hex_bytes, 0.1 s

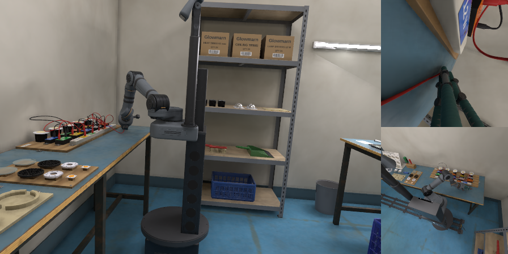R -475 345 1968, -24 49 84, -90 -44 0, 11. Base. Camera 1124, 1 16 99, 100 -6 0

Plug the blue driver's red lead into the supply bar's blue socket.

7E68127F3800800800FFF800800800
